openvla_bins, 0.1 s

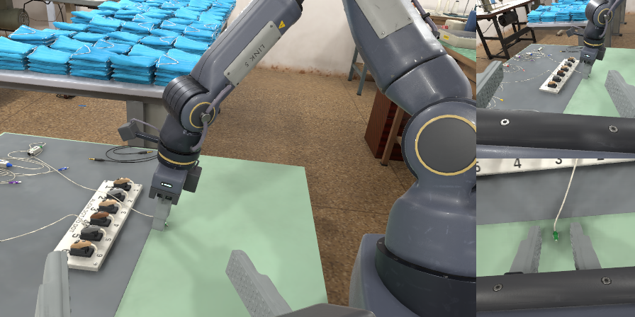R -136 104 695, -29 84 46, 7 -47 88, 30. L -51 74 251, -40 -40 82, 87 11 47, 110. Camera 448, 10 -88 -47

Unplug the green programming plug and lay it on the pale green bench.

128 128 128 128 128 128 70 128 128 128 128 128 128 255
